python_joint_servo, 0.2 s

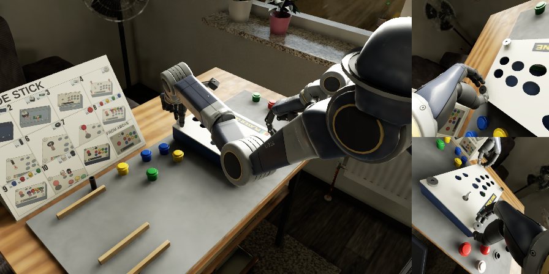R joints 9 -12 -17 119 0 -72 -7, 356 -132 83, -1 -1 -100, 97 23 -1, 27, tips 15 26 124, 24 67 125, 6 68 125, -9 40 58, -22 40 52. L joints -8 45 -8 48 21 -60 -26, 623 33 83, 0 0 -100, -81 59 0, 25, tips 18 -26 124, 24 -66 125, 6 -67 125, -10 -40 59, -22 -39 53. Torso joints 683. Base. Camera -35 630 715, 53 -58 -62, -73 -68 2
right.servo_j([0.156, -0.209, -0.302, 2.069, 0.001, -1.261, -0.116])
right.gripper.move(0.027)
right.move_thumb(0.015, 0.026, 0.124)
right.move_index(0.024, 0.067, 0.125)
right.move_middle(0.006, 0.068, 0.125)
right.move_ring(-0.009, 0.040, 0.058)
right.move_little(-0.022, 0.040, 0.052)
left.servo_j([-0.140, 0.786, -0.137, 0.843, 0.369, -1.053, -0.450])
left.gripper.move(0.025)
left.move_thumb(0.018, -0.026, 0.124)
left.move_index(0.024, -0.066, 0.125)
left.move_middle(0.006, -0.067, 0.125)
left.move_ring(-0.010, -0.040, 0.059)
left.move_little(-0.022, -0.039, 0.053)
torso.move(0.683)
base.move(0.000, 0.000, 0.000)

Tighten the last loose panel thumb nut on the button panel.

right.servo_j([0.141, -0.130, -0.132, 2.009, 0.359, -1.379, -0.634])
right.gripper.move(0.032)
right.move_thumb(0.014, 0.023, 0.124)
right.move_index(0.024, 0.070, 0.125)
right.move_middle(0.006, 0.070, 0.125)
right.move_ring(-0.010, 0.041, 0.063)
right.move_little(-0.021, 0.039, 0.058)
left.servo_j([-0.225, 0.728, -0.129, 0.937, 0.023, -1.038, 0.118])
left.gripper.move(0.031)
left.move_thumb(0.017, -0.023, 0.123)
left.move_index(0.024, -0.070, 0.125)
left.move_middle(0.006, -0.070, 0.125)
left.move_ring(-0.010, -0.039, 0.062)
left.move_little(-0.022, -0.040, 0.057)
